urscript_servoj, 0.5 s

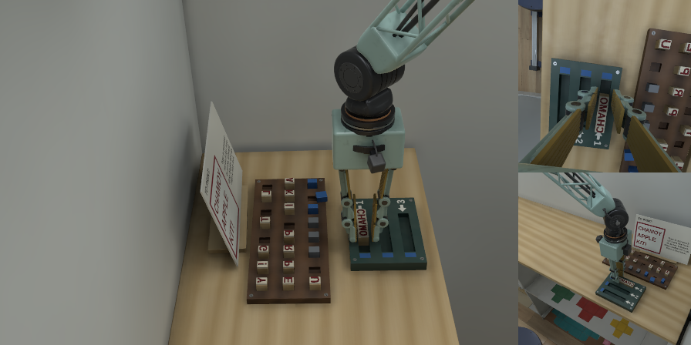R joints -44 42 102 0 37 44, 587 548 938, -1 0 -100, 0 100 0, 29. Torso joints 144. Base. Camera -440 648 1850, 80 7 -60, 4 -100 -6
servoj([-0.7753, 0.7292, 1.7730, 0.0051, 0.6445, 0.7736])
rq_move(213)
set_torso([0.144])
set_base([0.000, 0.000, 0.0000])

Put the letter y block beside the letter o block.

servoj([-0.8547, 0.7265, 1.7243, 0.0056, 0.6969, 0.8528])
